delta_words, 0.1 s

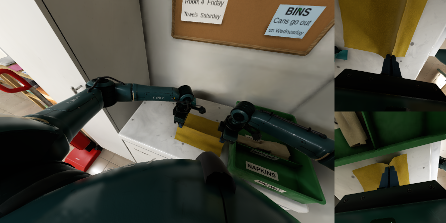R 269 515 266, 2 100 1, -42 1 -91, 2. L 74 516 354, 1 100 -1, -40 0 -91, 2. Base. Camera 581, 0 75 66, 100 0 0

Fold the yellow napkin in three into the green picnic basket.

R right 1 up 28 away 2 tipaway 0 open 3 L right 1 up 27 away 3 tipaway 0 open 3 B500500500
